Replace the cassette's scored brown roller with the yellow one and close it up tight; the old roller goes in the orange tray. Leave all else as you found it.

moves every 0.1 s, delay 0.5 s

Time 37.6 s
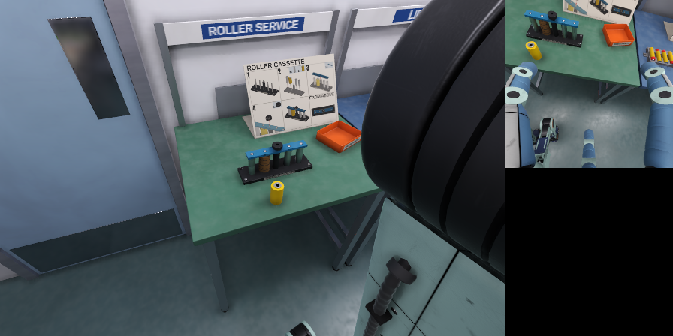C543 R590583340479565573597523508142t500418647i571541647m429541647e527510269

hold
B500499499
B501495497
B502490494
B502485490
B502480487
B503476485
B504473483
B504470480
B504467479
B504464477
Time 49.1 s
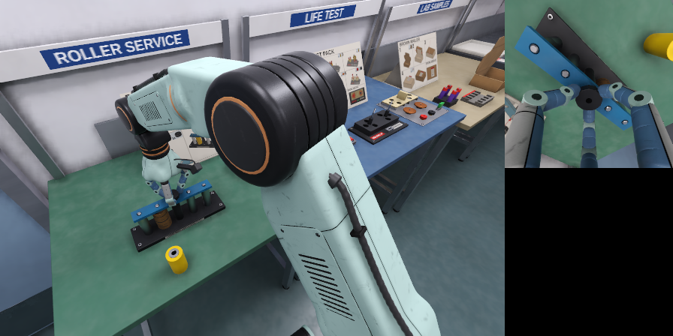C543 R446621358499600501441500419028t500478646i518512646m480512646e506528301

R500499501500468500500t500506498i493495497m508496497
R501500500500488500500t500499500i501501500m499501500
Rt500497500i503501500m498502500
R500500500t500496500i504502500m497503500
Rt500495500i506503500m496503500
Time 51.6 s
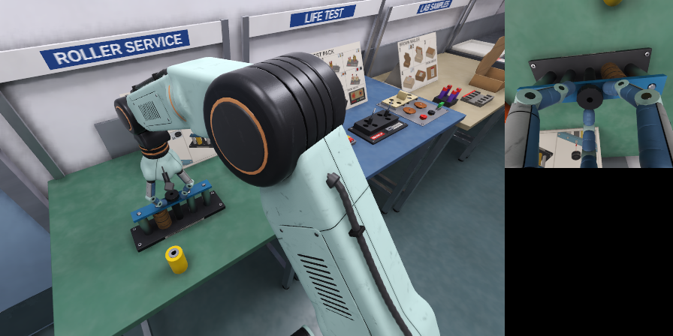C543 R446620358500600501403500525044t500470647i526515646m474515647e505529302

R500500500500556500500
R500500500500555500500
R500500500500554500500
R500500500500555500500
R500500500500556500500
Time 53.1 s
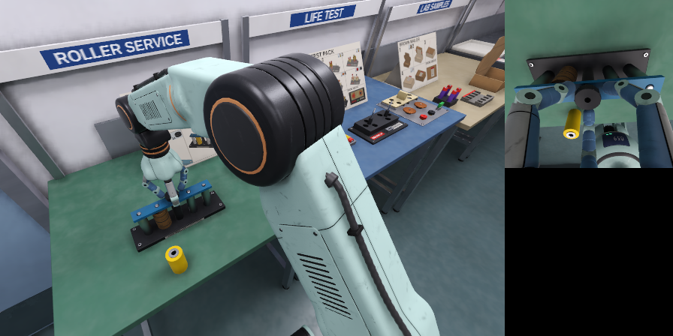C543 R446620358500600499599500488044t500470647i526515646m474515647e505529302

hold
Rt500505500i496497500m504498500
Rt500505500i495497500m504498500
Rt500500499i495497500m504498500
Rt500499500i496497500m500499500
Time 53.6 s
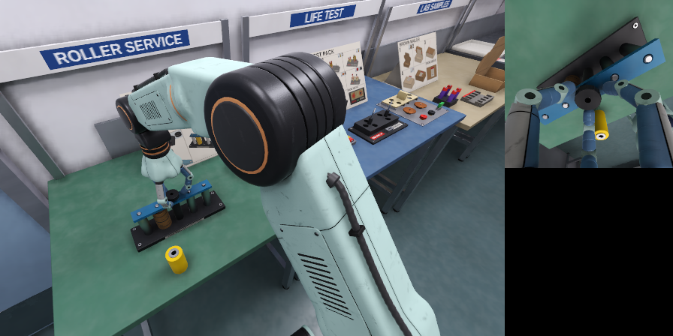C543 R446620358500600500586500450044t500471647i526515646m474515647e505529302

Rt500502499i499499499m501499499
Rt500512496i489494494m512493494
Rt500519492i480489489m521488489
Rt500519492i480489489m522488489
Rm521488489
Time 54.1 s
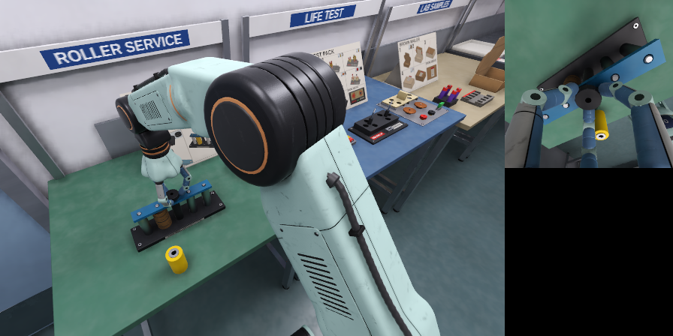C543 R446620358500600500587500450033t500474647i520511647m479512647e505529302

Rm520488489
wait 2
R500499500500477500500t500515494i483490491m517489491
R500499500500454500500t500513494i485491492m516490492
R500499500500445500500t500513495
R500499500500445500500t500514494i484490492
R500499500500445500500t500515494i483490491m518490491
R501499500499445500500
R501499500499444500500
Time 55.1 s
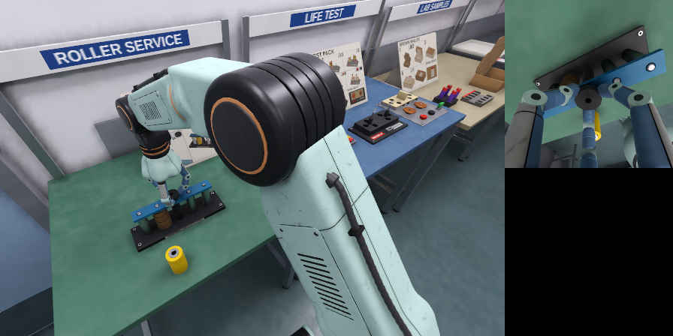C543 R446621358500600500596500471029t500477646i519511646m480511646e505529302

R500499500500444500500i484490492m517490492
R500499500500444500500
R501499500500445500500
R501499501500444500500
R500499501500444500500
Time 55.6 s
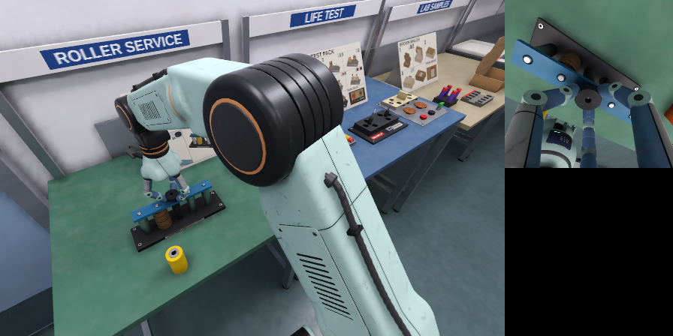C543 R446620358500600499574500568029t500477647i519511646m480511646e505529302

R500499501499444500500t500514494i484491492m516491492
R500499501499445500500
R500499501500445500500
R500499501500445501500
R500499501500446501500
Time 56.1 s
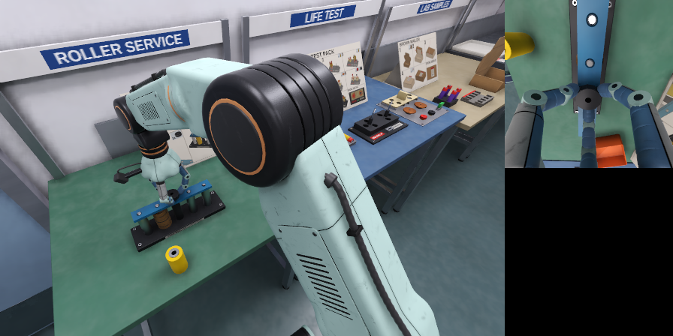C543 R445620358501600500468500595029t500477647i519511646m480511646e505529302

R500499501500445500500
R500499501500444500500
R500499501500444500500
R500499501500445500500
R500499500500445500500
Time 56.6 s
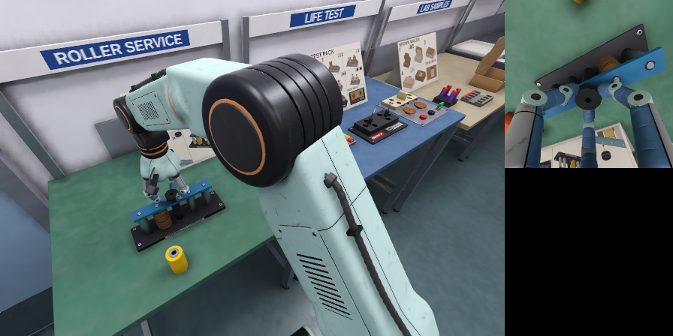C543 R445620358500600500402500521029t500477647i519511646m480511646e505529302

R500499500500445500500
R500499501500446501500
R500499501500445501500
R500499500500444500500
R500499500500445500500
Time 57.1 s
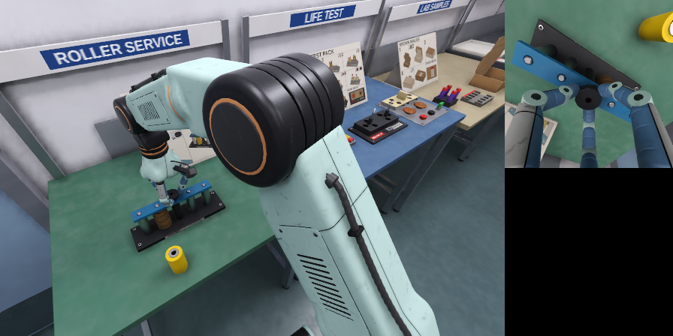C543 R445620358500600500426500433029t500477646i519511646m480512646e505529302

R500499500500448500500t500510496i488492494m512492494
R500499500500467500500t500504499i496497499m504497499
Rt500499500i501501500m499501500
R500500500500498500500t500497500i503502500m498502500
Rt500495499i504502499m496503499
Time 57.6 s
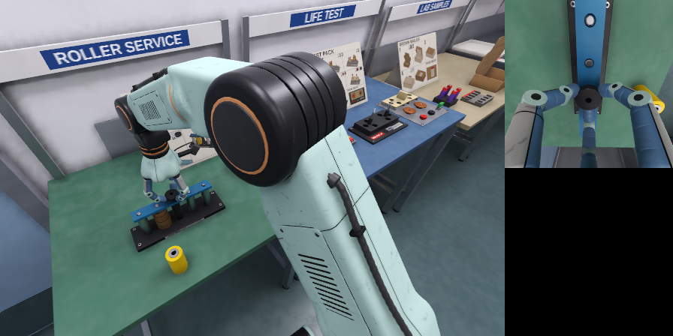C543 R446620358500600500529500404029t500477646i519511646m480512646e505529302

Rt500494500i506503500m495503500
Rt500496500i504502500m497502500
Rt500499500
R500500500500504500500
R500500500500523500500
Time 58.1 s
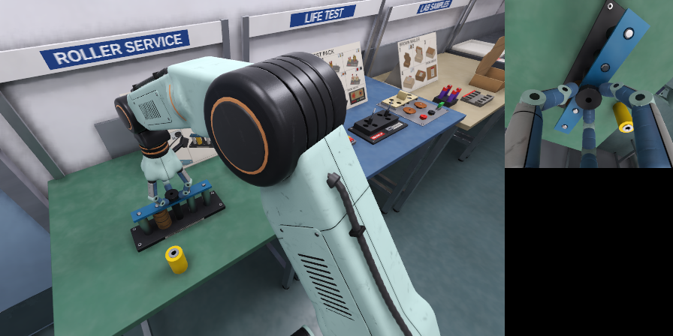C543 R446620358500600500556500417035t500474647i521513647m478513647e505529302

R500500500500544500500
R500500500500554500500
R500500500500556500500
R500500500500555500500
R500500500500556500500
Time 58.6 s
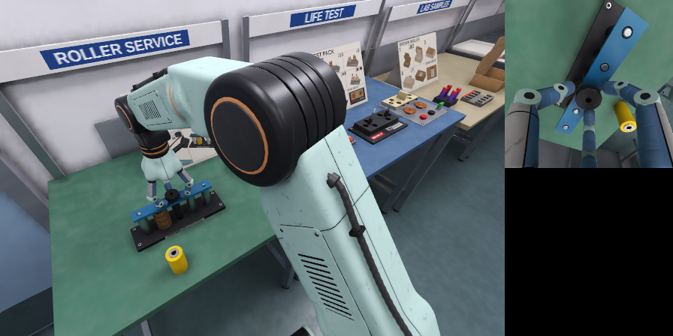C543 R446620358500600500543500410043t500470646i526515646m475515646e505529302

R500500500500556499500
R500500500500555499500
R500500500500556500500
R500500500500555500500
R500500500500555500500
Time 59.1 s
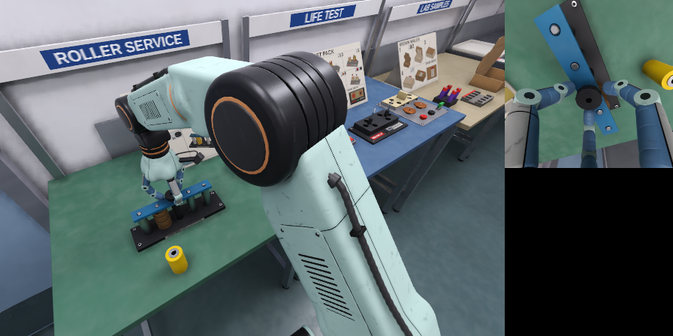C543 R446620358499600500445500417044t500470646i526515646m475515646e505528302

R500500500500556500500
R500500500500555500500
R500500500500555499500
R500500500500555499500
R500500500501556500500
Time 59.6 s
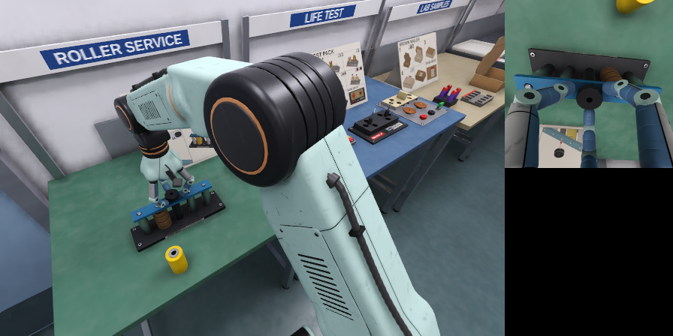C543 R446620358500600500400500495044t500470646i526515646m475515646e505529302

R500500500501555500500
R500500500500556500500
R500500500500555500500
R500500501500555500500
R500499500501555500500
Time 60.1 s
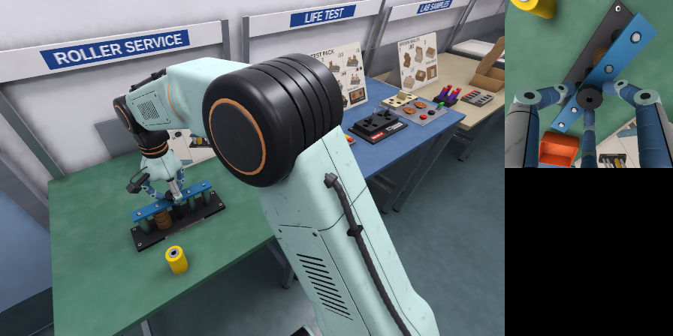C543 R446620358501600500454500589044t500470646i526515646m475515646e505529302

R500500500501555500500
R500500500500555500500
R500500500500556500500
R500500500500556500500
R500500500500555500500
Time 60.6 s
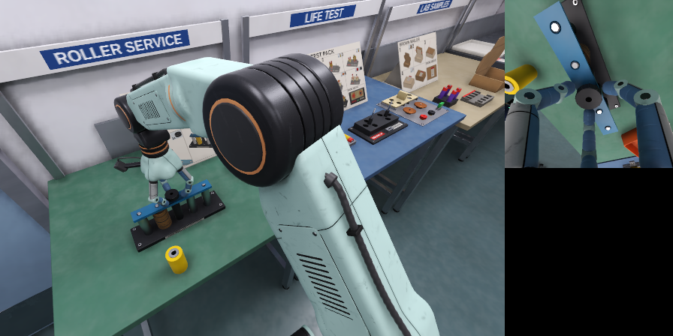C543 R446620358500600499545500589044t500470646i526515646m475515646e505529302

R500500500501555500500
R500500500501552500500
R500500499500532500500
R500500500500511500500
hold
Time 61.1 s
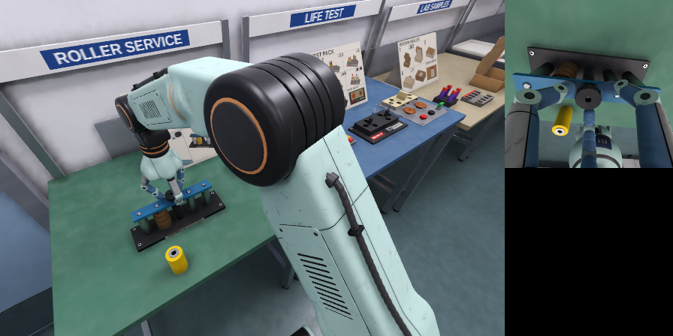C543 R446620358500600499600500507044t500470646i526515646m475515646e505529302

Rt500505500i496497500m504497500
hold
Rt500505500i496497500
Rt500505500i496498500m504497500
Rt500499500i496498500m504498500
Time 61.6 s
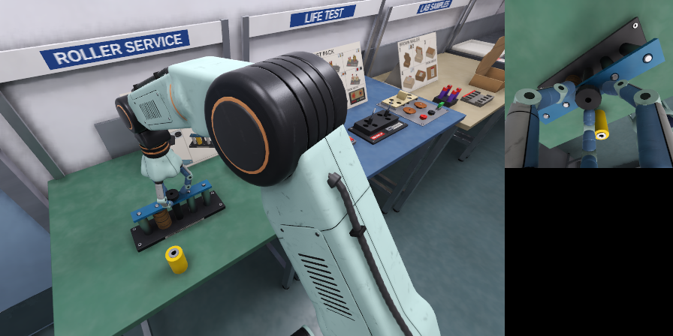C543 R446620358499600500586501449044t500470646i526515646m475515646e505529302

Rt500499500i496498500m499500500
Rt500504498i496498498m504497498
Rt500510497i490495495m511494495
Rt500511496i489494494m513493494
Ri489494495
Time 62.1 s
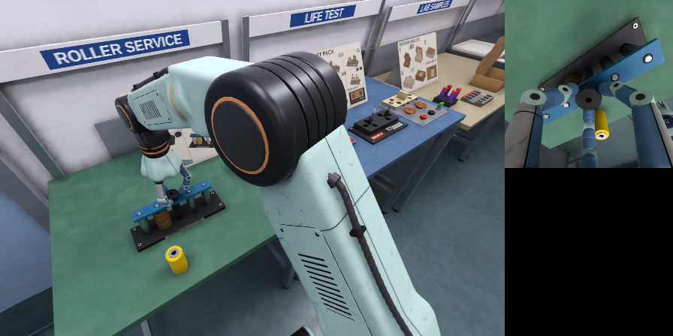C543 R446620358499600500586501450033t500475647i521512647m479512647e505529302

Rt500509497
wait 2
R500500500500477500500
R500500500499454500500
R500500499499445500500t500510496i489493494
R500500499500445500500t500511496i487492494m514493494
R500500499500445500500t500512495i485491493m516492493
R501500500500444500500t500513494i485491492m517491492
R501500500500445500500
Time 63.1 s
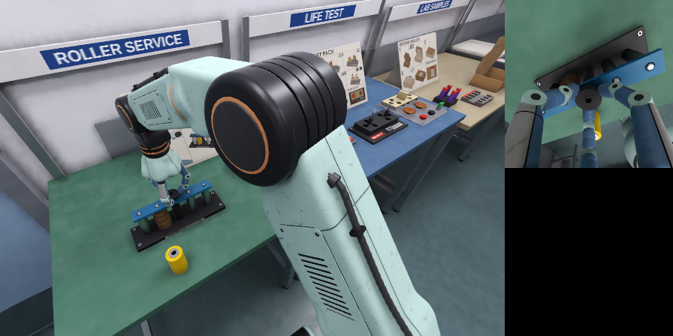C543 R446620358499600500596501471030t500477646i519511646m479512646e505529302

R501499500500445500500t500513495
R501499500500444500500
R501500500500445500500
R501500500500444500500
R501499500500444500500
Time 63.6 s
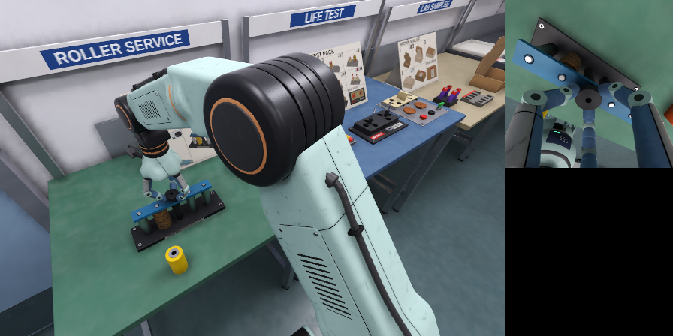C543 R446620358500600500566500575029t500477646i519511646m480511646e505529302

R501499500500444500500
R501500500500444500500
R501500501500444499500
R501499501500445499500
R500499501500445500500
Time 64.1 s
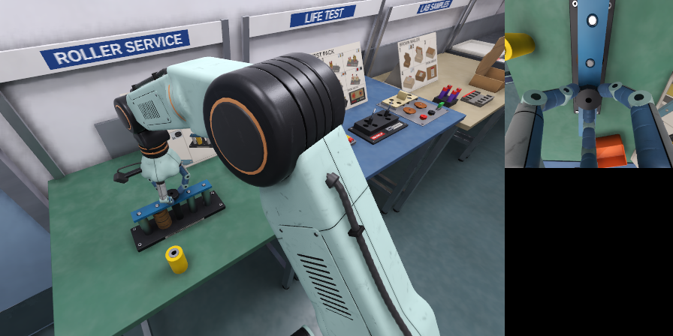C543 R446620358500600500479500598029t500477646i519511646m480512646e505529302

R500500501500445500500
R501500501500445500500
R500500501499444500500
R500500501499443500500
R500499500500444500500m516492492
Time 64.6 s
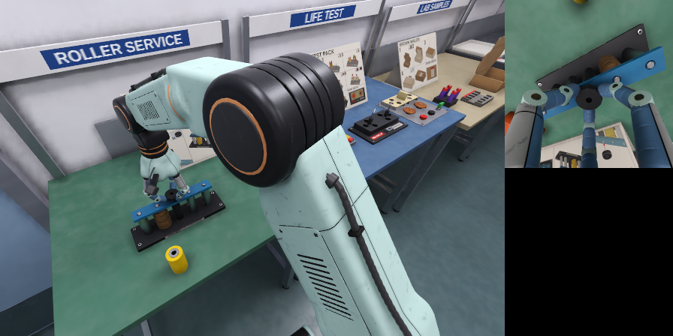C543 R446620358500600500402500521029t500477646i519511646m480512646e505529302

R500499500500444501500
R500500500500445500500
R500500500500445500500
R500500500500445500500
R500500500500444500500
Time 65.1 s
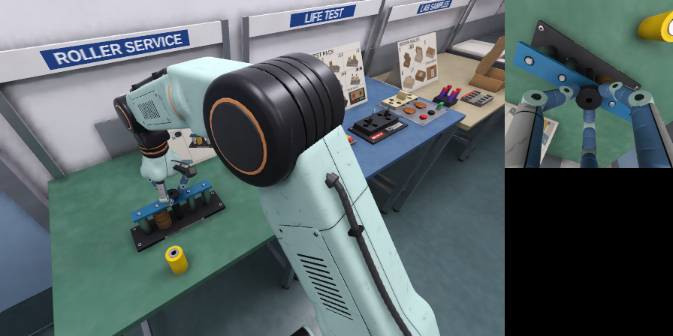C543 R446620358500600500425500433029t500478646i519512646m480512646e505529302

R500499500500447500500t500509496i488493495m513493495
R500500500499468500500t500503499i496498499m504498499
Rt500499500i501500500m499501500
R500500500500498500500t500497500i503501500m498502500
Rt500495500i504502500m496503500
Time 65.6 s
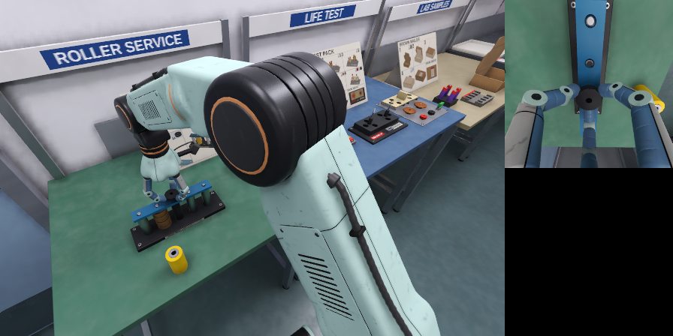C543 R446620358500600500519500402029t500478646i519512646m480512646e505529302

Rt500494500i505503500m495503500
Rt500496500i504502500m497501500
hold
R500500500500504500500
R500500500500523500500
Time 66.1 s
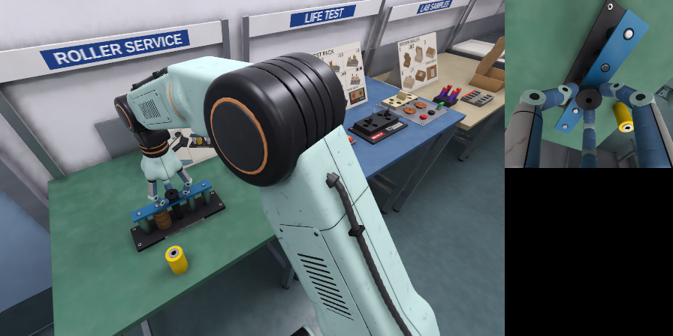C543 R446620358500600500556500417035t500475646i521513646m478514647e505529302

R500500500500544500500
R500500500500554500500
R500500500500556500500
R500500500500555500500
R500500500500555500500
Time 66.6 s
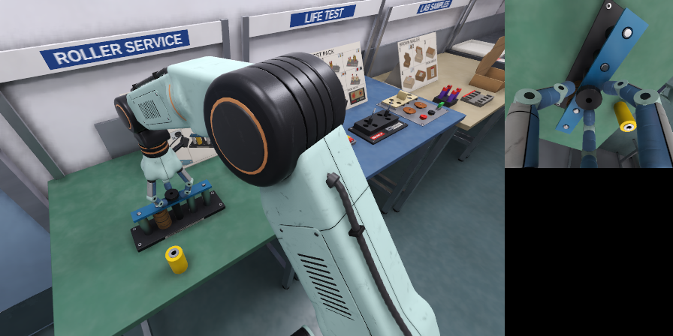C543 R446620358500600500550500414044t500470646i526515646m474515647e505529302

R500500499500556499500
R500500499500556499500
R500500500500556500500
R500500501500556500500
R500500500500556500500
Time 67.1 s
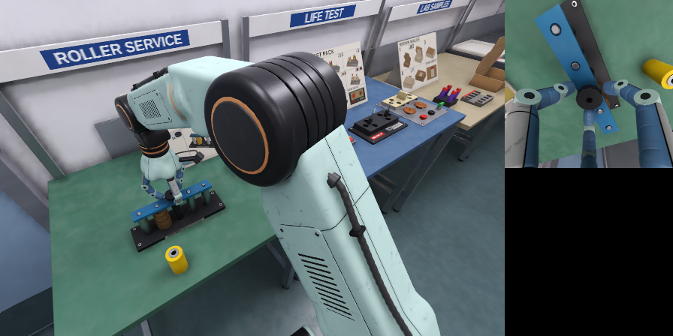C543 R446620358499600500455500411044t500470646i526515646m474515647e505529302

R500500500500556499500
R500500500500555499500
R500500500501555500500
R500500500501554500500
R500500500500555500500
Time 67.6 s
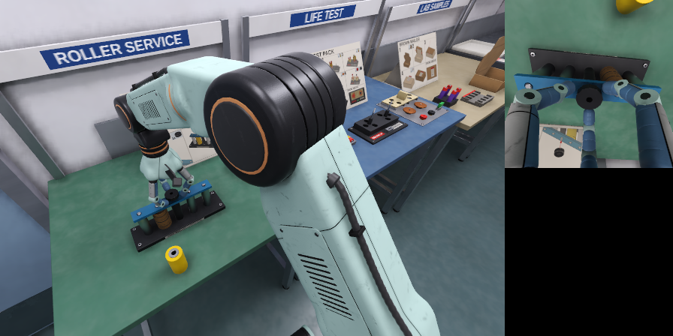C543 R446620358500600500400500495044t500470646i526515646m474515647e505529302

R500500500500556500500
R500500501500555500500
R500500500500555500500
R500500500501555500500
R500499500501556500500
